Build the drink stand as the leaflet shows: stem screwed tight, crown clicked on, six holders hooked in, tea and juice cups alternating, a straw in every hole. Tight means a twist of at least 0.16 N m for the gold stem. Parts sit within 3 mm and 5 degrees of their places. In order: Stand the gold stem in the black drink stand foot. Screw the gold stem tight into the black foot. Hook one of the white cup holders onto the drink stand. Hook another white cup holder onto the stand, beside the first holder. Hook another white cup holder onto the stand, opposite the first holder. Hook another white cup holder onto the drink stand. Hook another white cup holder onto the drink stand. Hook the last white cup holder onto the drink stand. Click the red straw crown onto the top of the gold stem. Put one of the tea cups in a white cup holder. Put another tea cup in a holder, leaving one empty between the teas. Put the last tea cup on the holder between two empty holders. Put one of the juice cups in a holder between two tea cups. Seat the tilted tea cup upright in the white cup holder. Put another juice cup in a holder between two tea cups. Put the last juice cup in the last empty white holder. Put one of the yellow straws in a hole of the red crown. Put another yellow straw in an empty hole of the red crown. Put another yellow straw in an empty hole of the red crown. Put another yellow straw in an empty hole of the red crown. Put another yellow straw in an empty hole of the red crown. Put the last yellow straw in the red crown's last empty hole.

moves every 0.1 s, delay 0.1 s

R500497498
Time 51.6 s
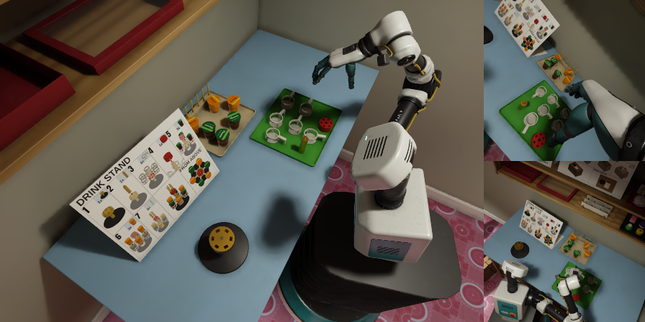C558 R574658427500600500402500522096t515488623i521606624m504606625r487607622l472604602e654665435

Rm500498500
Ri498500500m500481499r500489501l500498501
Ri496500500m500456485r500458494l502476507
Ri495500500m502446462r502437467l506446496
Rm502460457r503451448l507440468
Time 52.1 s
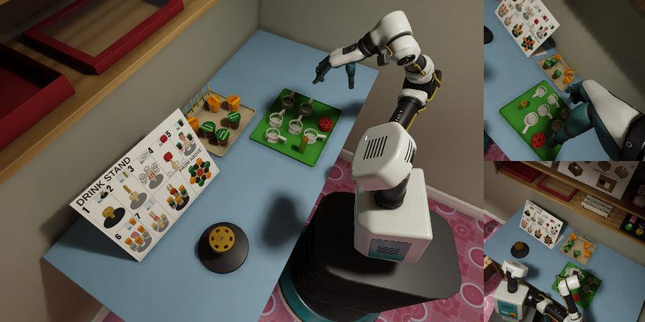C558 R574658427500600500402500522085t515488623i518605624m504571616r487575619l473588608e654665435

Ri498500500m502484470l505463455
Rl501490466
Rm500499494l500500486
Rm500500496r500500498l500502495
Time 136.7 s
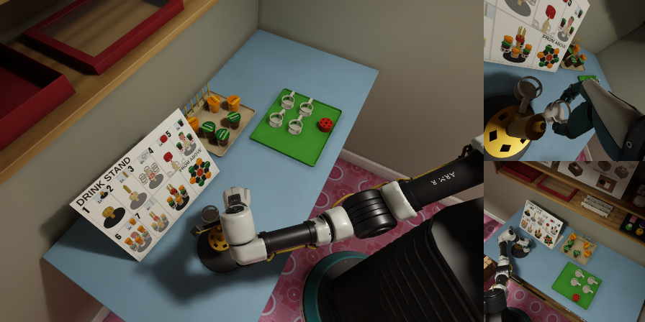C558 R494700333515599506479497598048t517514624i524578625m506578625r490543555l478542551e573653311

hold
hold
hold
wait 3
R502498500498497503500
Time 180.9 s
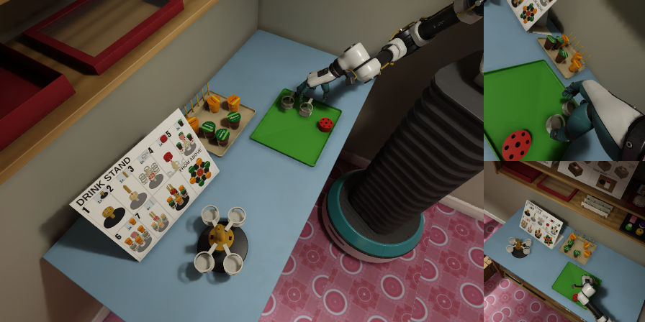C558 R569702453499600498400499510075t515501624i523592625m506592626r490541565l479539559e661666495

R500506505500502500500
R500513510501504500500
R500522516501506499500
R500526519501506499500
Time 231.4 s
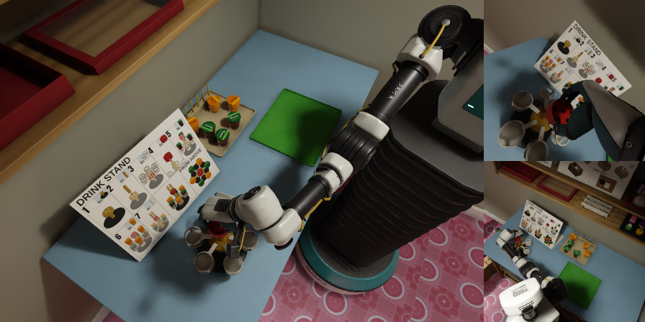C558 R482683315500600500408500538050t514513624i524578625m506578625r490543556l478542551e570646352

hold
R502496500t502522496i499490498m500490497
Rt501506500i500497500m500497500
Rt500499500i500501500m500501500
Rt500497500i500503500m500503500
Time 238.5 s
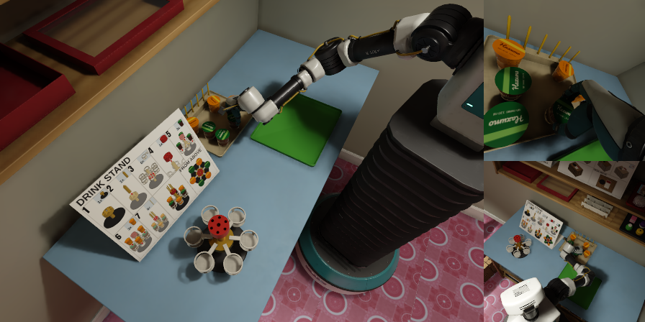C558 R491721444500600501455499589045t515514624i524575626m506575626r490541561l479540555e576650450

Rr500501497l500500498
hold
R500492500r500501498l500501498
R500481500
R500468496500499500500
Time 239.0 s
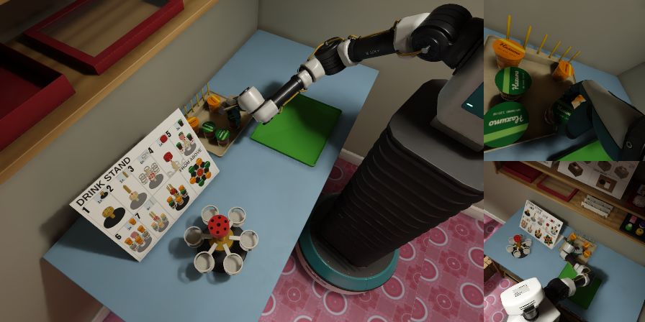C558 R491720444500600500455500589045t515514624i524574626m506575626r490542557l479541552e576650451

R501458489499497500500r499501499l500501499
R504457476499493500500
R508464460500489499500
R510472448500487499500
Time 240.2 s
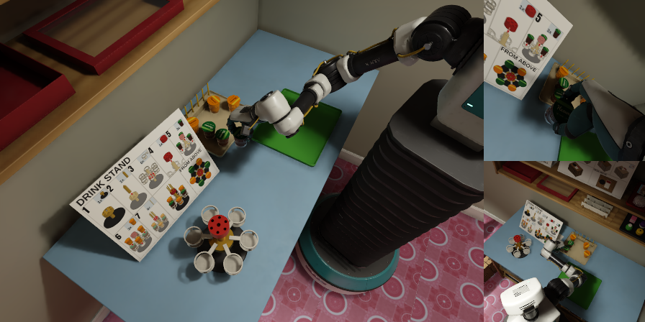C558 R497690397500600500420500560045t515514624i524574626m506575626r489543556l478542551e576662434

R501493440500484500500
R499497441500484500500
R497499441500484500500
R496501440499484500500
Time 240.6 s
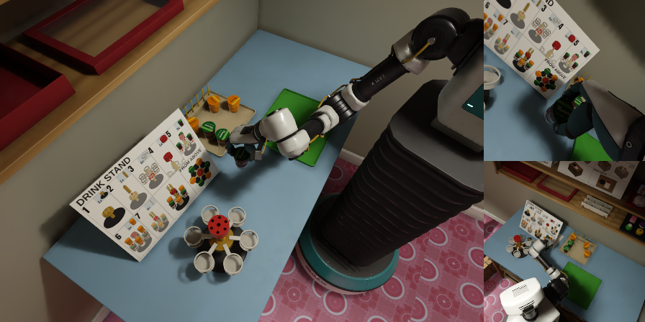C558 R498688373500600500409500542045t515514624i524574626m506575626r489543556l478542551e579672407

R495501441499484500500
R496502443500484500500
R496502445500485501500
R497503453499487501500
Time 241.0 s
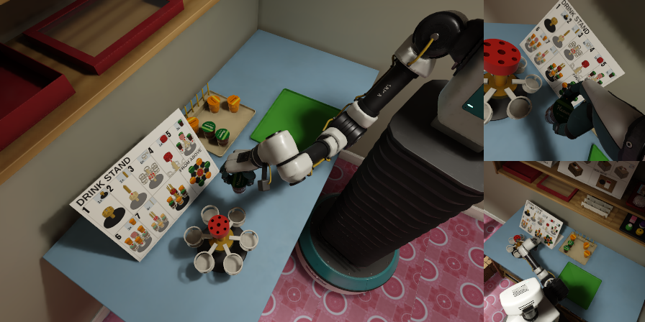C558 R495689349501600500402501521045t515514624i524574626m506575626r489543556l478542551e581671386

R497504462499490501500
R499505475499493500500
R500506487
R501505496
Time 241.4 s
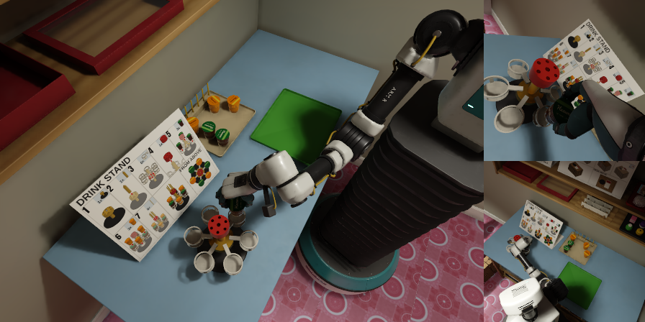C558 R494692333500600500400500506045t515514624i524574626m506575626r489543556l478542551e582668375

R501502500500500501500
hold
R502498500
hold
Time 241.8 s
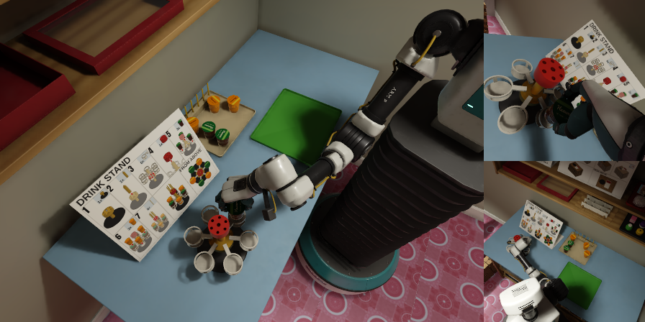C558 R494694332500600500400500505045t515514624i524574626m506575626r489543556l478542551e582668374

hold
hold
Rt502516498
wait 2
R502498501
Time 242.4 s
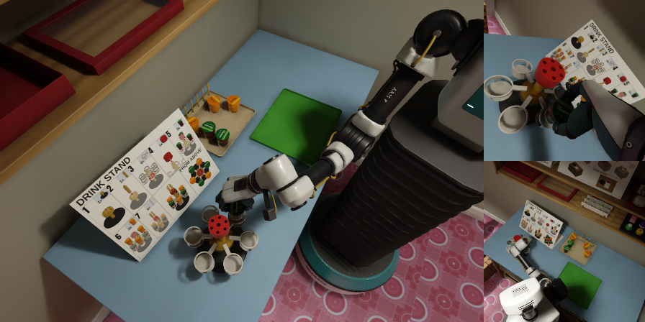C558 R494694332500600500400500505045t516514624i524574626m506574626r489543556l478542551e582668374

hold
hold
R501497500
hold
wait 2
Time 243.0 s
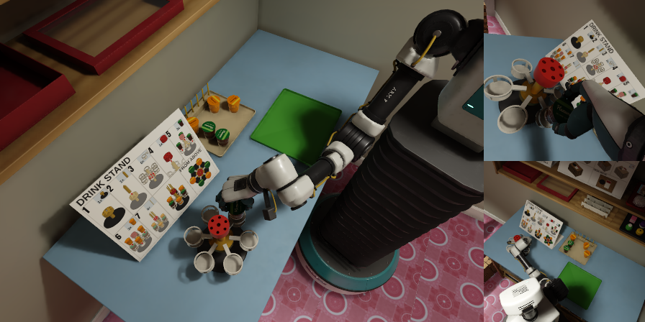C558 R494693333500600500400500505045t516514624i524574626m506574626r489543556l478542551e582668375

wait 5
R501502500
R501507500499500501500
R502512501498500502500
R503513501497500503500
R503513501t500516498
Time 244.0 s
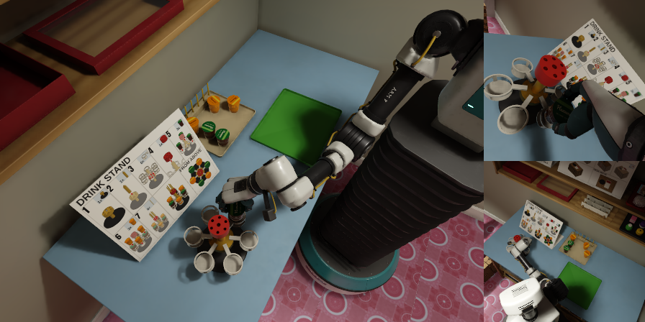C558 R494696332499600499400499505045t516514624i524574626m506574626r489543556l478542551e583669376

R502513500
R501511500
R501509500
R501505500
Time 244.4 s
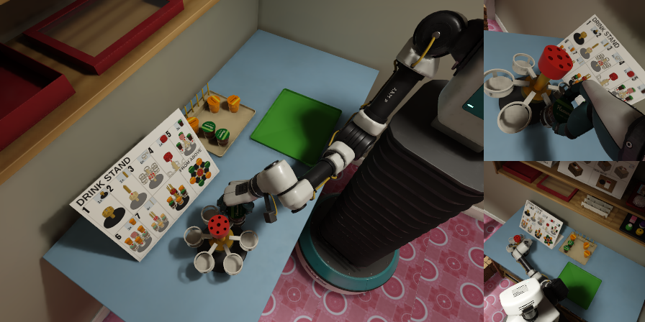C558 R494702333497600497400497505045t516514624i524574626m506574626r489543556l478542551e585671377

R501503500
R501501500
hold
hold
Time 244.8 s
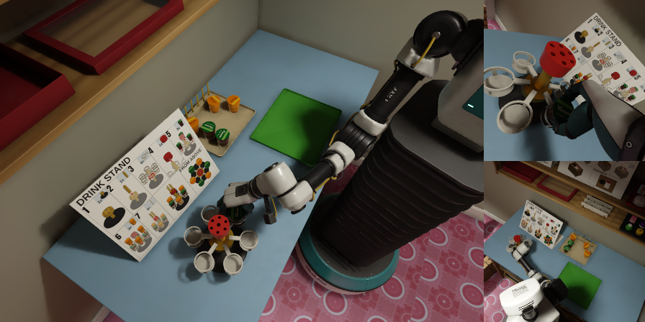C558 R494704333497600497400497505045t515514624i524574626m506574626r489543556l478542551e585671378

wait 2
R502497500
R502495499
R502495499
hold
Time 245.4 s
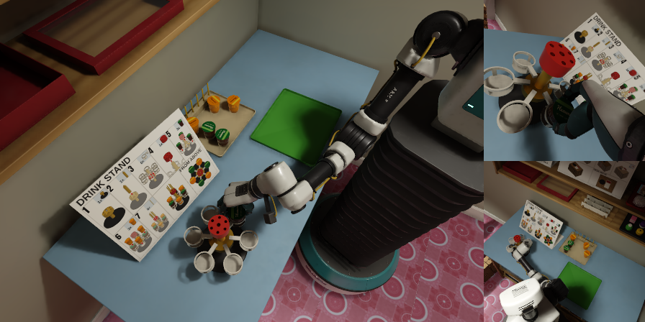C558 R494704333497600497400497505045t515514624i524574626m506574626r489543556l478542551e586671378

R502498499
R502500499
R501501500
hold
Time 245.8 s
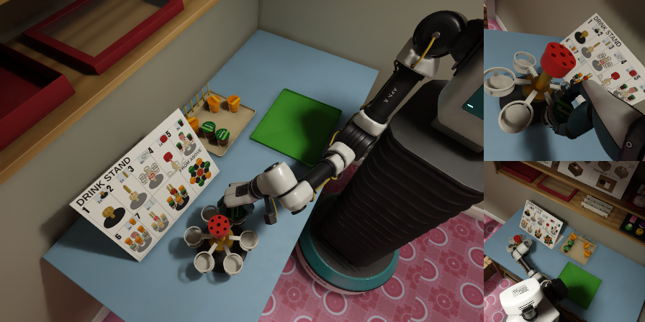C558 R494704332497600497400497505045t515514624i524574626m506574626r489543556l478542551e586671377

hold
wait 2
R502496500
R502495500
R501495500
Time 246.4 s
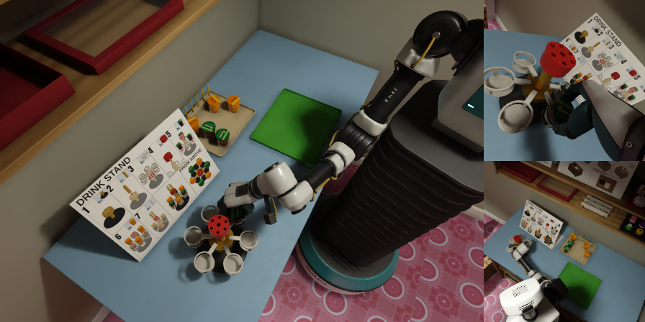C558 R494704332497600497400497505045t515514624i524574626m506574626r489543556l478542551e586671377

R501497501
R501499501
R501501501
hold
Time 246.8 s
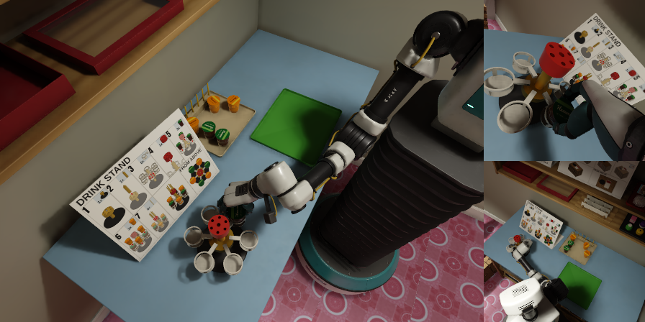C558 R494704333497600497400497505045t515514624i524574626m506574626r489543556l478542551e586671378

R501499500
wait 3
R502499500t500508499i500497499m500496499
R502500500t501500500i500499500m500499500
Rt500498500i500502500m500502500
R501498500t500496500i500504500m500504500
Rt500491500i500513500m500513500r500499502l500499501
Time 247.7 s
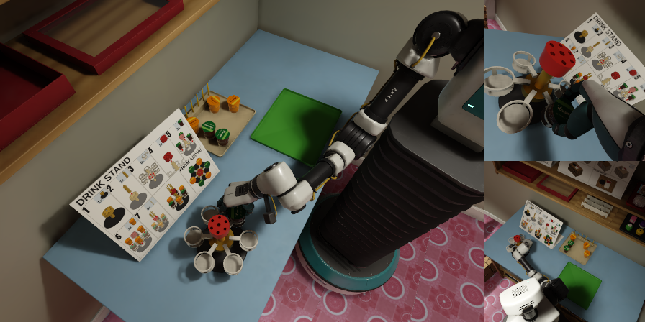C558 R494704333497600497400497505048t516512624i524575626m506575626r489543556l478542551e586671378

R501494500t500489500i500515500m500515500r501497503l501498505
R501486500t500494500i500510500m500510500r500498506l500499503
R501478504499499500500r500499504l501499505
R502477518500498499500t500501500l501499504
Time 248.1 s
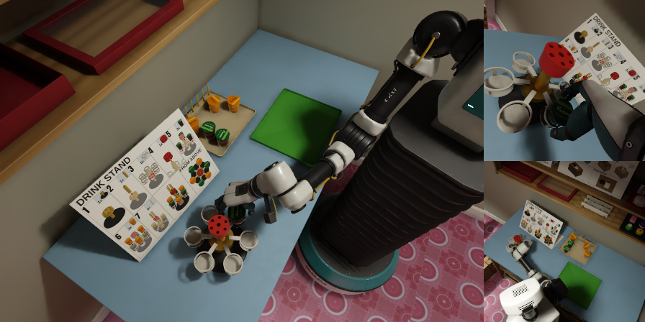C558 R494702333497600497400497505073t515502625i524590626m506590626r490540560l478540554e585671378

R503482534500496499500r500500502
R503491549501495499500r500500502l500499502
R503499556500494499500r500500502
R503503559501492499500r500500502l500500501
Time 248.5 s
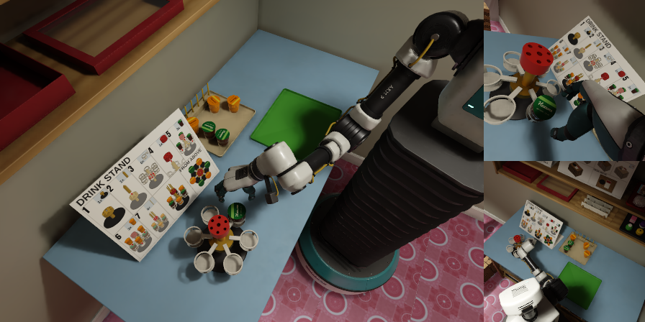C558 R494696344498600497400498500072t515503625i524590626m506590626r490540563l479539558e583673389

R502504558501491499500r500500502
R501505558501489499500
R500506557500488500500
R500507555500486500500
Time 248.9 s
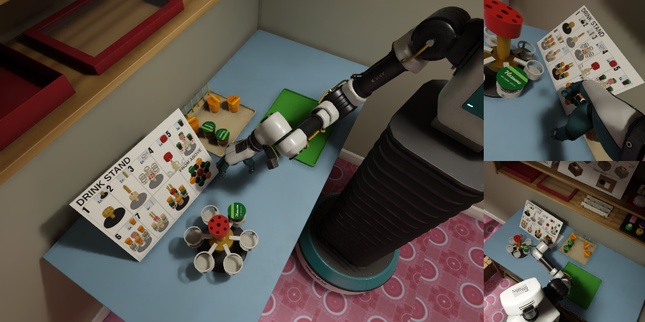C558 R495698368500600498401500488072t515503625i524590626m506590626r490540565l478539559e581670421

R499508553501485500500
R495509553501484500500
R489510553500485500500
R482510552500487500500
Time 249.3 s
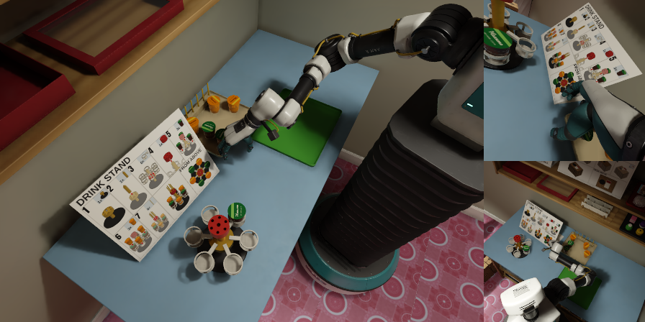C558 R494702390500600499405499469072t515503625i524590626m506590626r490540566l478539559e574644455

R476509549500490500500
R469507546501493500500
R464505543
R463505539
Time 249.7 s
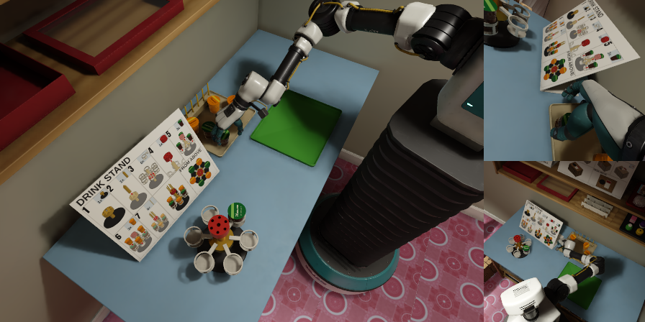C558 R485707411500600499411500455072t515503625i524590626m506590626r490540566l478539559e566622463

R463505536
R468505528
R474504521
R483502514
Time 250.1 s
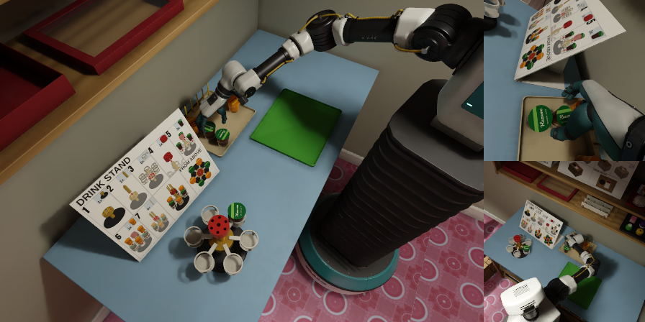C558 R469709425500600499411500454072t515503625i524590626m506590626r490540566l478539559e564633455

R489500508
R496499504
hold
hold
